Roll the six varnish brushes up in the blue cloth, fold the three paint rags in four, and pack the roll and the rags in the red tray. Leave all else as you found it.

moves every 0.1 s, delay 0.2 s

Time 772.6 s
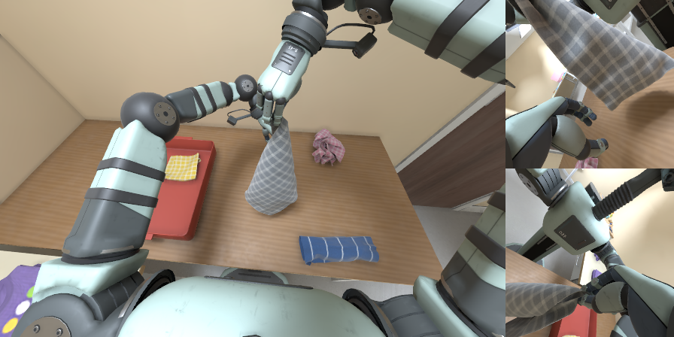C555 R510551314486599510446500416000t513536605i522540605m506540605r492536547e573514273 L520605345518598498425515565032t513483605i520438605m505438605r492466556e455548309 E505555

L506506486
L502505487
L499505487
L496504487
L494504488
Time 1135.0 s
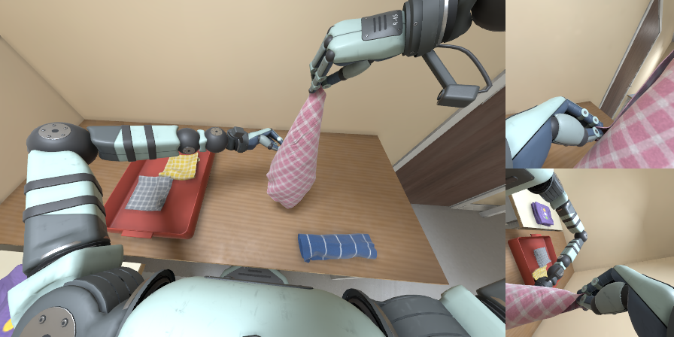C555 R528537320472585544404471495000t515534605i521541605m504532602r492536546e609529255 L524594332584531455453500412000t513467605i522461605m506459607r492465547e410559302 E505555

R505501498501498498500 L498496512503503504500
R507502499501498498500 L498495516503504505500
R507503499500498498500 L498495517503504506500
R507504499500497497500 L498494517504504506500
R508505498500497497500 L497494518504504506500
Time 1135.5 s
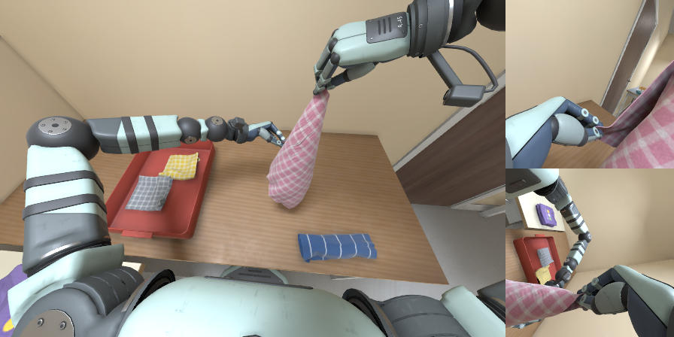C555 R530538320473586544404473493000t515534605i521541605m504532602r492536546e610529254 L523593338579538452448500415000t513467605i522461605m506459607r492464547e413556303 E505555

R508506498501498497500e502504502 L497494518504504506500
R509506499501498497500 L497493519505504507500
R510508500500497497500 L497493520505504507500
R511509501500497497500 L496493520505504507500
R512511504501497497500 L495493522506504507500
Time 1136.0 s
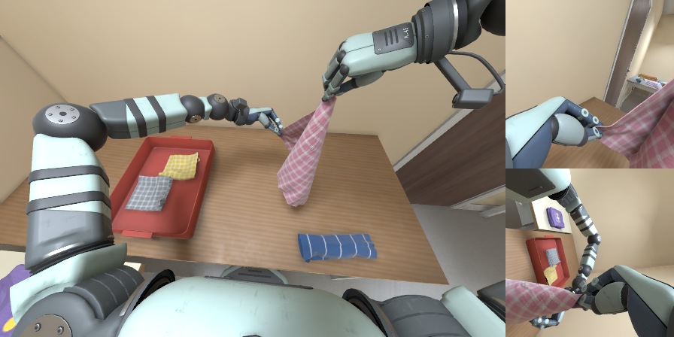C555 R535542320475587543403478488000t515535605i521541605m504532602r492536546e610530254 L521590349569552450441500419000t513467605i522461605m506459607r492464547e420550305 E505555

R513513507502498497500 L494492523507504507500
R514516510501498496500 L493491524507504508500
R514518511501497496500 L493491523507504508500
R513518512501497496500 L495492522507504508500
R512517512501498497500 L496493519507504508500
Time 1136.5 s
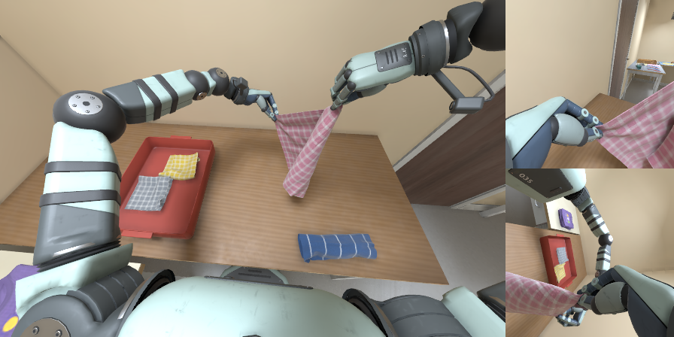C555 R543550324478588543403485483000t515535605i521541605m504532602r492536546e611531254 L518587362557567452435500424000t513467605i522461605m506460607r492464547e431546307 E505555

R510516510501498497500 L498493515508503509500
R508514508501498497500 L499494512509502509500
R506512507501498498500 L500494509510501510500
R505512506501499498500 L500494508511501510500
R505512506501499498500 L500494508511501511500
